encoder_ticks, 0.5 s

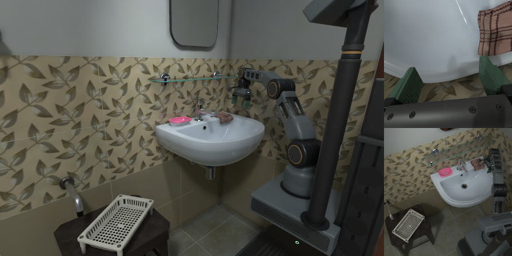R joints 26 36 52 5 88 73, 568 -231 929, 10 6 -99, 98 -17 9, 94. Torso joints 270. Camera -236 903 1195, 71 -64 -30, -67 -74 1
2347,2453,2643,2110,3055,2881,94,270

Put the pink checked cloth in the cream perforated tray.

2336,2506,2645,2177,2880,3362,94,270
